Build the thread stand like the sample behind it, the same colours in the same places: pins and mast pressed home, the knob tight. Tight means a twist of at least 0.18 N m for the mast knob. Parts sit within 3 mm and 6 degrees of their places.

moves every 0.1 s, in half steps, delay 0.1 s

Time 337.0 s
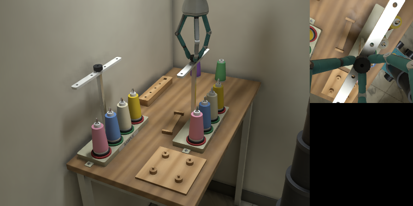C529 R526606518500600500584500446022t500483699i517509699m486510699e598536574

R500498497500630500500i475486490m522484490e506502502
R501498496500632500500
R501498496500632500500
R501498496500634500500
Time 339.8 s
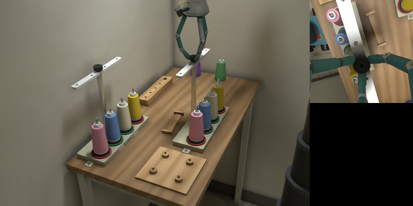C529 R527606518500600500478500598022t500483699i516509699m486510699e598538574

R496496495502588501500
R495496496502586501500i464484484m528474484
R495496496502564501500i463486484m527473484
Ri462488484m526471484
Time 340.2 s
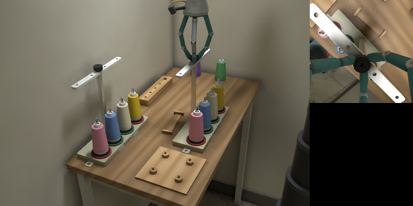C529 R527606518500600500525500597022t500483698i518506699m489512699e598538574

hold
Ri461489484m525469484
R500498497500498500500
Rt501526490i461490483m524468483
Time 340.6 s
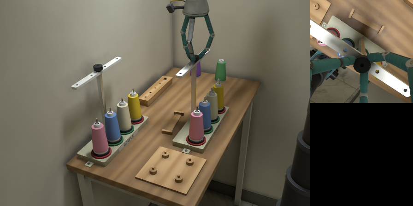C529 R527606518500600500540500592022t500483698i518506699m489512699e598538574

hold
Rt501526490i460491483m524467483
hold
R500498497500498500500t500514495i478493492m516484492
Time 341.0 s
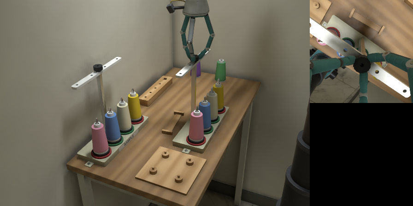C529 R527606518500600500538500593022t500483698i517507699m488511699e598538574

R500498497500494500500t500501500i498499500m502498500
R500498497500490500500t500499500i501500500m499501500
R500498497500488500500t500499500i501501500
R500494497500488500500t500498500i501501500m499500500
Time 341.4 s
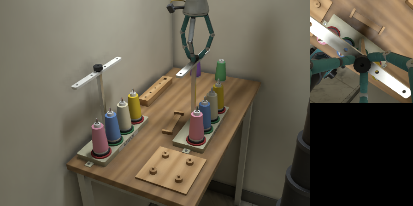C529 R527606518500600500534500594026t500481699i520508699m487513700e598538574

R500486497500490500500t500498500i501501500m498500500
R501468496t500492500i506505500m490503500
R501440496t500490500i507506500m487504500
R501414496t500491501i506506500m490502500
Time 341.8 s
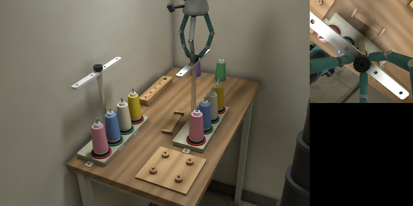C529 R527604518500600500530500596037t500475699i524511699m480515700e598536574

R500392497i502503500
R500390497
R501402496e500440497
R501428496501498498500e504442498
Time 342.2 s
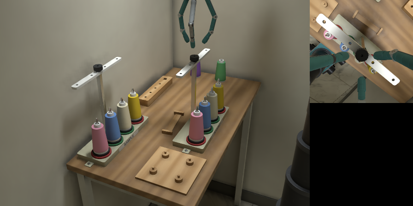C529 R527588518500600500529500596050t500469700i527515699m473516700e598528574

hold
R502480497
hold
hold
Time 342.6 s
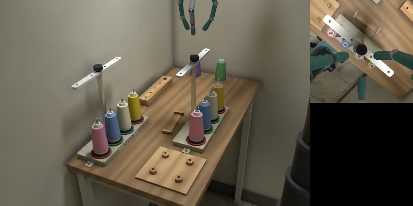C529 R527582518500600500529500596050t500469700i527515699m473516700e597523573

hold
hold
hold
hold
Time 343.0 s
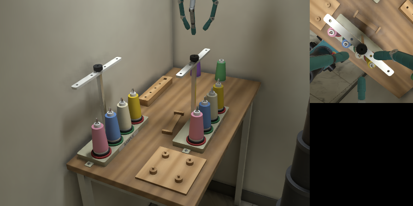C529 R527581518500600500529500596050t500469700i527515699m473516700e598522573

hold
hold
hold
hold
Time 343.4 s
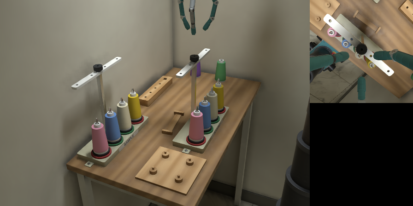C529 R527581518500600500529500596050t500469700i527515699m473516700e598522573

done
